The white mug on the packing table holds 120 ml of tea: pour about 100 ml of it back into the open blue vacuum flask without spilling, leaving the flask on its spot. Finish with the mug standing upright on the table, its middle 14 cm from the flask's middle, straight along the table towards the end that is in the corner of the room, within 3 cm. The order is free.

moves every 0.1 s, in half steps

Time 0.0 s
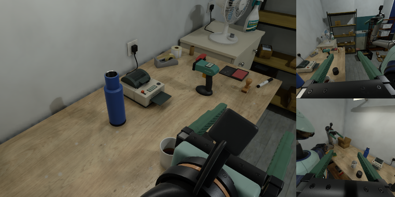C539 R622537326402517493492496600080e690597340 L537556305565517574575498434080e482614264

hold
R500504500 L500504500
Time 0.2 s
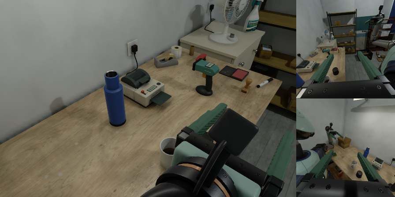C539 R622537326402517493492496600080e690597340 L537556305565517574575498434080e482614264

R500516500e500516500 L500516500e500516500
R500530500e500530500 L500530500e498530499
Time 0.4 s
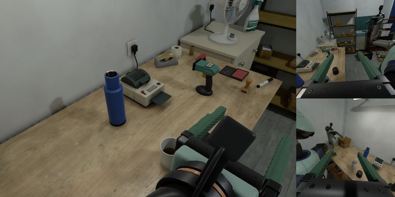C539 R622539326402517493492496600080e690599340 L537558304565517574575498434080e482616264

R500544500e500544500 L500544500e500544500
R500552500e501552498 L500552500e503552502
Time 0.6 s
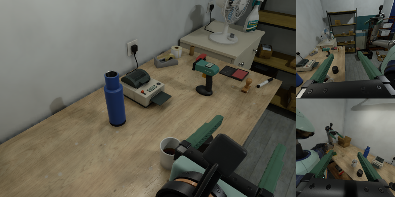C539 R622545326402517493492496600080e690604340 L537564304565517574575498434080e482620264

R500554500e501554498 L500554500e505554503
R500546500e500546500 L500546500e502546501
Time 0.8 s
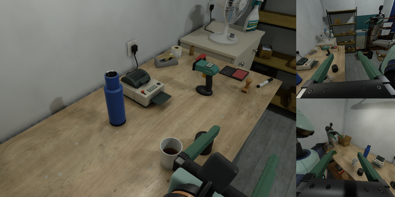C539 R622550326402517493492496600080e691610339 L537569305565517574575498434080e482627264

R500542500e500542500 L500542500e500542500
R500540500e500540500 L500540500e500540500
